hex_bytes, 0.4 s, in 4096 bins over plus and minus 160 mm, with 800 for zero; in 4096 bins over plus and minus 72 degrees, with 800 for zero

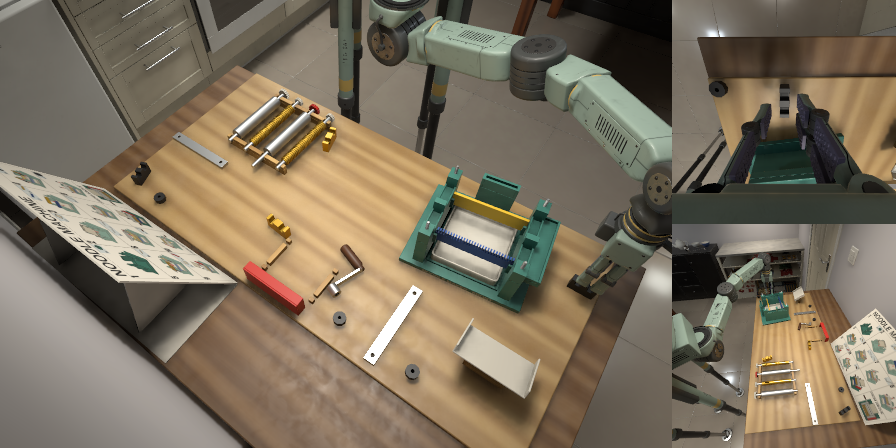R 436 712 358, 0 100 0, -61 0 -79, 32. Base. Camera 795, -3 83 55, 100 3 0

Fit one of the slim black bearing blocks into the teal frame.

7F1809940800800800BBB800800800
